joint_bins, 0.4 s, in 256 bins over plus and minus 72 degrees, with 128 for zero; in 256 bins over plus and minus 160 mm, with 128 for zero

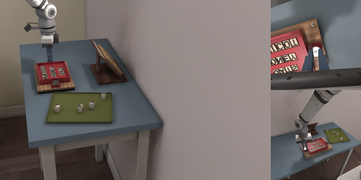R joints -35 29 112 0 39 -135, 462 280 913, 0 0 -100, 18 98 0, 11. Torso joints 496. Base. Camera 368 -1226 1596, 28 82 -49, 95 -30 5

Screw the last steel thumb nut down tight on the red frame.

128 129 128 128 127 79 25 128 128 128 128
